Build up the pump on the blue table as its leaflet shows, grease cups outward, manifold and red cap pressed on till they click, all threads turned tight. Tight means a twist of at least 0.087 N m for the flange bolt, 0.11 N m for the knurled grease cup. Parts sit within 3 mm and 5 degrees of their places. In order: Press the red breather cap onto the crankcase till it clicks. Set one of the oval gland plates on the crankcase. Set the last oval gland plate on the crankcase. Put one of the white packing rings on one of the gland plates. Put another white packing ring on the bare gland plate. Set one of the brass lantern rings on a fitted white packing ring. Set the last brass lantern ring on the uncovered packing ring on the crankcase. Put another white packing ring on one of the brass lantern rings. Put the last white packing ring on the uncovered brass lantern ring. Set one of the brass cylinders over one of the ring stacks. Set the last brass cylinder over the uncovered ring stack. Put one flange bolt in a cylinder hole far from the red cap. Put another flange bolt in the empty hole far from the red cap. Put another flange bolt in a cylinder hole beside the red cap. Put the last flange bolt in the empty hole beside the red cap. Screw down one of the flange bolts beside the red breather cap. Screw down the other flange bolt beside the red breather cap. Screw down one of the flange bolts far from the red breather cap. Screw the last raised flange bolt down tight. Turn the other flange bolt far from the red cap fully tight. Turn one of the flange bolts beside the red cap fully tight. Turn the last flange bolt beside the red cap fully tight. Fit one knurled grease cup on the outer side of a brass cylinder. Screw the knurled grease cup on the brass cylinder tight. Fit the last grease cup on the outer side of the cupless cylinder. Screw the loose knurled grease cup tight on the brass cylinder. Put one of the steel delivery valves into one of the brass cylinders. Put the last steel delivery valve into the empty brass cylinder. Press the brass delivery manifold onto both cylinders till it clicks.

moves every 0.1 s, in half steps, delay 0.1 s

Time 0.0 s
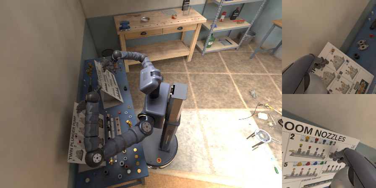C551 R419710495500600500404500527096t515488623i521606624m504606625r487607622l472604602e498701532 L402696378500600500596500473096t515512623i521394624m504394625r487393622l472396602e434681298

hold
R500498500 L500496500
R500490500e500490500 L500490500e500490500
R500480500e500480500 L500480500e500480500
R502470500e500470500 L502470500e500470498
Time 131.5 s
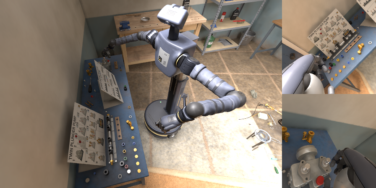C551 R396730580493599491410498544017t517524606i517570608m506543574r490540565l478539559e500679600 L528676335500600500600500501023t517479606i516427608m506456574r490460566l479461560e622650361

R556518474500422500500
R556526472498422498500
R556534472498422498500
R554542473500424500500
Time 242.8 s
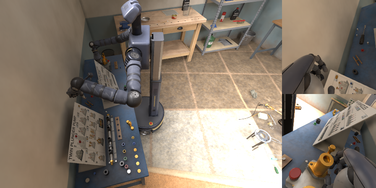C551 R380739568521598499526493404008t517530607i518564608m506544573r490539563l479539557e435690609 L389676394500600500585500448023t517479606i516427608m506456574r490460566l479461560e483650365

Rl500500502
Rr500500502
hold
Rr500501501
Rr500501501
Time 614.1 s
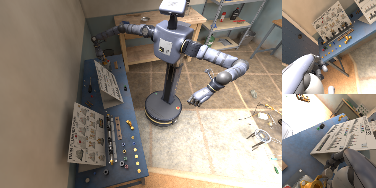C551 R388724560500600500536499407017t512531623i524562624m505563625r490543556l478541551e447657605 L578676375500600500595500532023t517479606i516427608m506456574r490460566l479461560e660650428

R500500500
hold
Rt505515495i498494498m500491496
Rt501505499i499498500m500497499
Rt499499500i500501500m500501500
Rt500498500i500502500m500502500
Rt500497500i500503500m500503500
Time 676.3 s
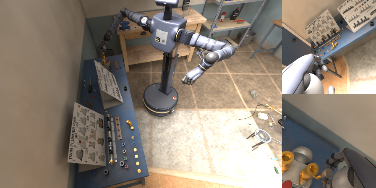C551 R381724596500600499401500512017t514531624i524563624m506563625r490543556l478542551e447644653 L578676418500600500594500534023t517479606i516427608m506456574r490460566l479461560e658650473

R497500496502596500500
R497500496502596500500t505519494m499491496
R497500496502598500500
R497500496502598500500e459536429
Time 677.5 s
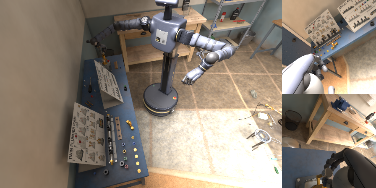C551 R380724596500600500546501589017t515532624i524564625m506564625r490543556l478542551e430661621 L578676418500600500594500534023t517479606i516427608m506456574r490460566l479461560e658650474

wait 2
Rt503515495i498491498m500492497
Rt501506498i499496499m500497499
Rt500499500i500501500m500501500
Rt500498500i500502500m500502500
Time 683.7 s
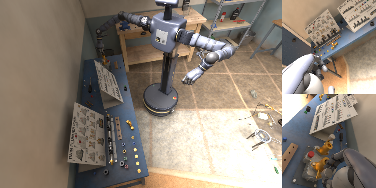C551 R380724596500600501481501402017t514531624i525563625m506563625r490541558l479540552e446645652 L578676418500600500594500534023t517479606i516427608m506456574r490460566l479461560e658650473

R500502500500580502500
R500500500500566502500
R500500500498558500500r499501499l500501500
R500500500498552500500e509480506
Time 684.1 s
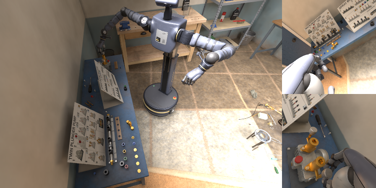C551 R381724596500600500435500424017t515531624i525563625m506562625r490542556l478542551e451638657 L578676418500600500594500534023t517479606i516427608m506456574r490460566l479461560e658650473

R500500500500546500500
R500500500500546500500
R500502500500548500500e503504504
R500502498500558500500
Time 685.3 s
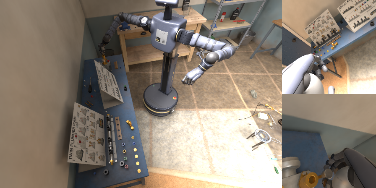C551 R381724596499600500428500569017t514530624i524562625m506562625r490543556l478542551e440651644 L578676418500600500594500534023t517479606i516427608m506456574r490460566l479461560e658650473

R496500499500600498500
R496500499500600498500
R498500500500598498500
R496500501500598498500
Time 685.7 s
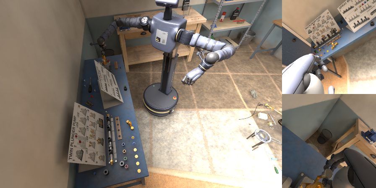C551 R380724596499600500491500600017t513530624i524562625m506562625r490543556l478542551e433658631 L578676418500600500594500534023t517479606i516427608m506456574r490460566l479461560e658650473

R496500501500598498500
R498500500500586498500t507520493e480512445
R498500500500566498500
R498500500500542500500e491494475
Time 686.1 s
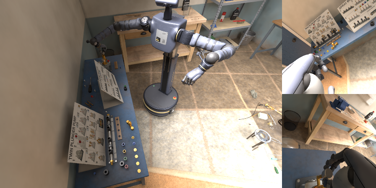C551 R380724596500600500550500587017t514531624i524562625m505563625r490543556l478542551e430661620 L578676418500600500594500534023t517479606i516427608m506456574r490460566l479461560e658650473

hold
R496500501
R496500501498502498500
Ri497489496
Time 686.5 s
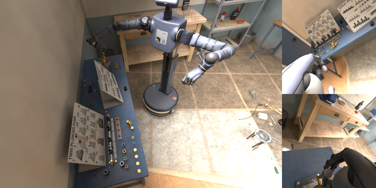C551 R380724596500600501557500582017t514531624i524563625m505563625r490543556l478542551e429661619 L578676418500600500594500534023t517479606i516427608m506456574r490460566l479461560e658650473

R498502500500500500500
hold
hold
hold
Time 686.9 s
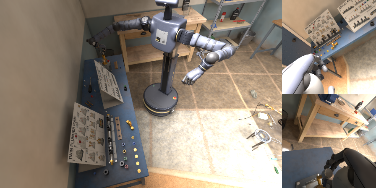C551 R380724596499600501557499582017t515531624i523563625m505563625r490543556l478542551e429661619 L578676418500600500594500534023t517479606i516427608m506456574r490460566l479461560e658650473

hold
Rt503511497i499493498m500495498
Rt500501500i500499500m500499500
Rt500499500i500501500m500501500
Rt500498500i500503500m500503500
Rt501497500i500504500m500504500
Rt501496500i500505500m500505500r500499502l500499501
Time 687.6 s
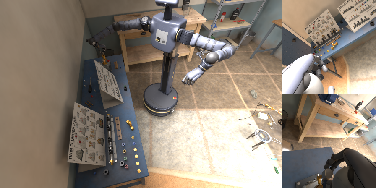C551 R380724596499600501557500582022t514528624i523566626m505565625r490543556l478542551e429661619 L578676418500600500594500534023t517479606i516427608m506456574r490460566l479461560e658650473

Rm501504500r500497503l500498503
Rr500498506l501498506
Rr500500504l501499503
R500498502r500500503l501498503
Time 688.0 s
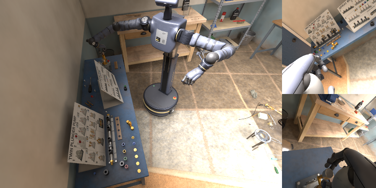C551 R380724596499600501557500582030t515525624i523570626m506570625r490540561l478540555e429661619 L578676418500600500594500534023t517479606i516427608m506456574r490460566l479461560e658650473

R498498502498490498500r500500502l501499503
R498500500498468498500r500500502
R500500500500442500500r500500502
R502500500500420500500r500500502l500500501
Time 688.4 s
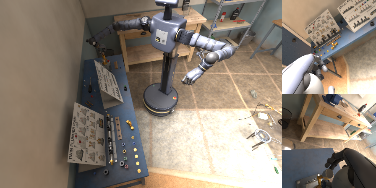C551 R380724596500600500543500590030t515524624i523570626m506570625r490541564l479539558e430660622 L578676418500600500594500534023t517479606i516427608m506456574r490460566l479461560e658650473

R502498502500410500500l500500501
R502500502500406500500r500500502
R502500500500404500500
R502500500500404500500
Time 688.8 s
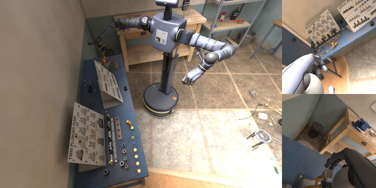C551 R380724596500600500478500598030t515524624i523570626m506570625r490541566l479539559e434656634 L578676418500600500594500534023t517479606i516427608m506456574r490460566l479461560e658650473

R502500500500404500500
R502500502500404500500
R500498502498406500500
R500498502498406500500
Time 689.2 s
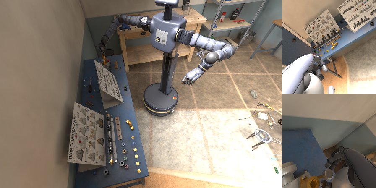C551 R380724596500600501420500559030t515524624i523570626m506570625r490541566l479539560e442648648 L578676418500600500594500534023t517479606i516427608m506456574r490460566l479461560e658650473

R500500502498404500500
R500500502498404500500e545468548
R498500502498410500500
R498500502498420500500
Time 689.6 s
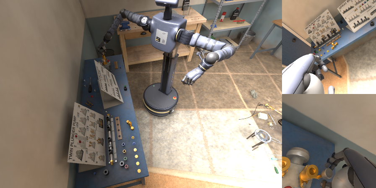C551 R381724596500600501400500493030t515524624i523570626m506570625r490541566l479539560e451642657 L578676418500600500594500534023t517479606i516427608m506456574r490460566l479461560e658650473

R498500502498430500500
R496498503498440500500
R495498503498450500500
R496498501500454500500
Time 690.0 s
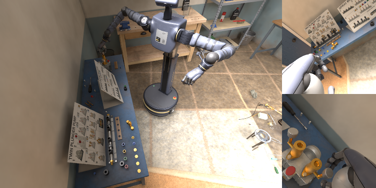C551 R381724596500600500416500446030t515524624i523570626m506570625r490541566l479539560e453639658 L578676418500600500594500534023t517479606i516427608m506456574r490460566l479461560e658650473

R498500500500454500500
R498500500500450500500
R498500502500444500500
R500500500500436500500
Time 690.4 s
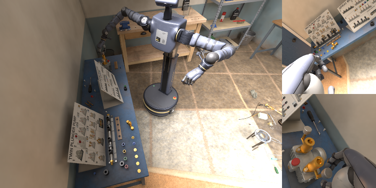C551 R380724597500600501439501421030t515524624i523570626m506570625r490541566l479539560e451642657 L578676418500600500594500534023t517479606i516427608m506456574r490460566l479461560e658650473

R500500498500424500500
R500500498498418500500
R500500498498430500500
R500500500500450500500
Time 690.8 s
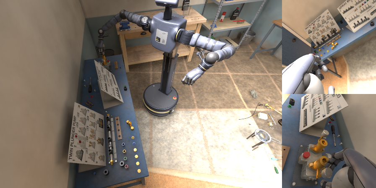C551 R380724597500600500489500401030t515524624i523570626m506570625r490541566l479539560e445647651 L578676418500600500594500534023t517479606i516427608m506456574r490460566l479461560e658650473

R500498500500474500500
hold
hold
hold
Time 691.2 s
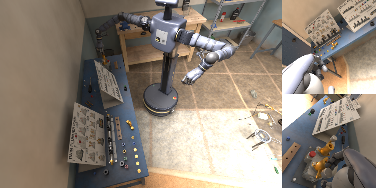C551 R380724597500600500505500400030t515524624i523570626m506570625r490541566l479539560e443648649 L578676418500600500594500534023t517479606i516427608m506456574r490460566l479461560e658650473

Rt500504501i500493500m500494500
Rt500511501i500488500m500488500
Rt500504500i500496500m500497500
Rt500505498i500498498m500499498r500500499l500500499
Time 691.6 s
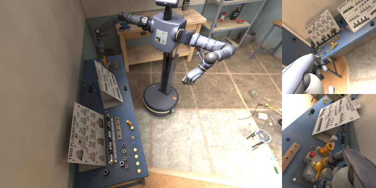C551 R380724596500600500505500400020t515529625i524564626m506564626r490541566l479539560e443648649 L578676418500600500594500534023t517479606i516427608m506456574r490460566l479461560e658650473

Rt501512495i499495497m500497497r500500497l500500497
Rt502519493i499491496m500492496l501500497
Rt502516494r500500497
Rt502517495i498488497m499490497r500500497l501501497
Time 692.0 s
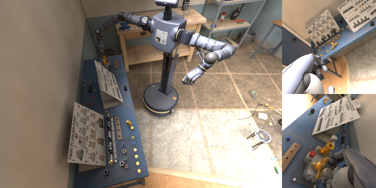C551 R380724597500600500505500400018t515532623i524565625m506564624r490541564l479539557e443648649 L578676418500600500594500534023t517479606i516427608m506456574r490460566l479461560e658650473

R500498500500506500500t502516495
R500498500500528500500i498489497m499491497r500500497
R500500502500554500500t502518494r500500497l500500498
R500500502500574500500
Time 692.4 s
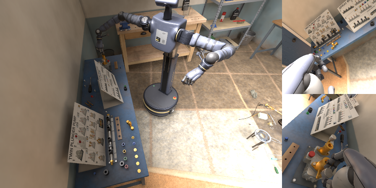C551 R380724596500600500491500400017t515531624i524564625m505562624r490541560l479540554e446646652 L578676418500600500594500534023t517479606i516427608m506456574r490460566l479461560e658650473

R500500502502582500500m500493497r500501497l500500498
R500500502500574500500
R500500502500562502500e512464508
R500500500500552500500r500501499l500501499
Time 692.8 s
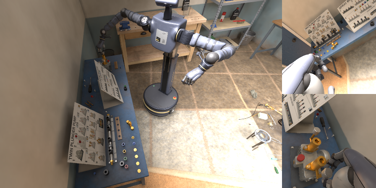C551 R380724597500600500441500419017t515531623i524564625m505563624r490541557l479540552e451640657 L578676418500600500594500534023t517479606i516427608m506456574r490460566l479461560e658650473

R500500500500546500500
R500500500498544500500
R500500500500546500500r499501499l500501499
R500500498500548500500
